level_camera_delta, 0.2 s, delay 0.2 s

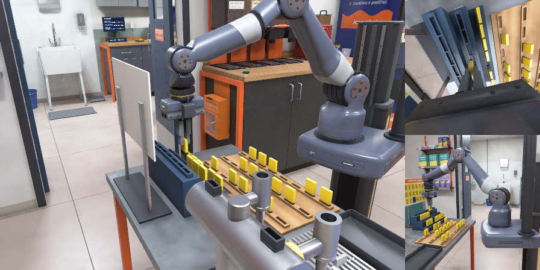R -57 328 831, 0 100 0, 87 0 49, 7. Base. Camera 1281, 0 35 94, 100 1 0

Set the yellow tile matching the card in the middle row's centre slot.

R501524498500500501493 B500500500
